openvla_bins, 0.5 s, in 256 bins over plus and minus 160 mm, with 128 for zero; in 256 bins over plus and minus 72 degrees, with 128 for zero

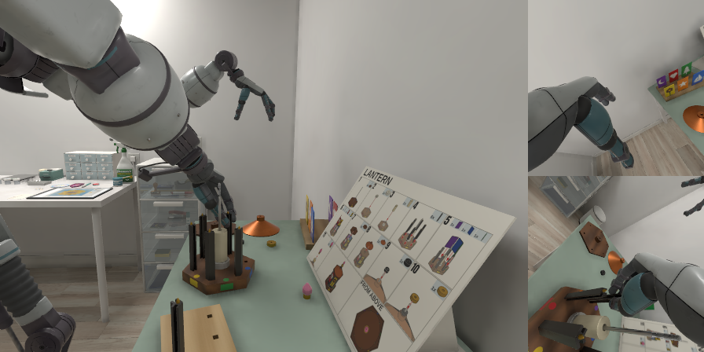R -99 111 742, 44 89 11, 11 -17 98, 4, tips 22 45 153, 34 70 154, 9 70 154. L -42 -251 1202, -2 98 18, -100 -1 -7, 119, tips 21 14 152, 30 -130 154, 6 -130 154. Base. Camera 371, 2 -98 -18

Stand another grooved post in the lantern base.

128 128 128 128 128 128 22 128 119 130 129 134 129 128 134 130 128 128 128 128 128 128 255 128 128 128 128 128 128 128 128 128 128 128 128
